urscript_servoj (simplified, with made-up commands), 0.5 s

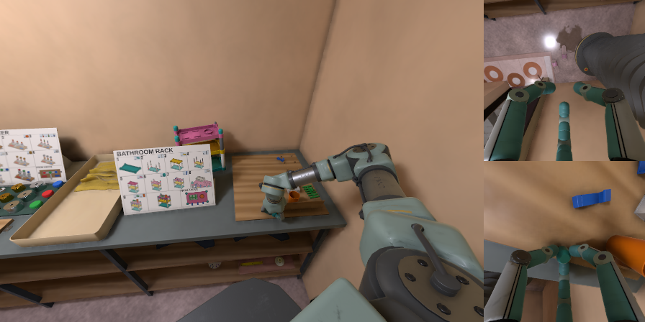R joints 77 61 -113 107 -147 81 -23, 432 -410 28, 12 -25 -96, -51 -85 16, 20, tips 0 -19 147, 15 8 147, -16 9 147. L joints 110 73 -80 136 -114 133 -72, 299 325 361, 0 0 -100, 0 -100 0, 34, tips 0 25 146, 21 -12 147, -21 -13 147. Torso joints 487. Base. Head -30 37. Camera 100 -43 686, 68 -40 -61, -50 -87 0
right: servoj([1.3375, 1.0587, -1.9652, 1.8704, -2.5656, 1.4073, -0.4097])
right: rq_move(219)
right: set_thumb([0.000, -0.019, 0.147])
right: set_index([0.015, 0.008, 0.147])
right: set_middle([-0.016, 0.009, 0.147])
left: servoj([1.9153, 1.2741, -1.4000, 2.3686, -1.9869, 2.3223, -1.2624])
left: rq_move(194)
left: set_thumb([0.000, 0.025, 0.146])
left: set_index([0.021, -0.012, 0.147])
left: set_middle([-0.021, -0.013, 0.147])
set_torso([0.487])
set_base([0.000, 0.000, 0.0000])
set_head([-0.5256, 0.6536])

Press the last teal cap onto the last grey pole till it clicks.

right: servoj([1.3728, 1.0729, -1.9638, 1.8967, -2.5548, 1.4407, -0.4321])
right: rq_move(249)
right: set_thumb([0.000, -0.006, 0.141])
right: set_index([-0.001, 0.000, 0.138])
right: set_middle([0.001, -0.001, 0.138])
left: set_thumb([0.000, 0.025, 0.147])
left: set_index([0.022, -0.012, 0.147])
left: set_middle([-0.022, -0.012, 0.147])
set_base([0.000, 0.000, -0.0003])
set_head([-0.5281, 0.6537])
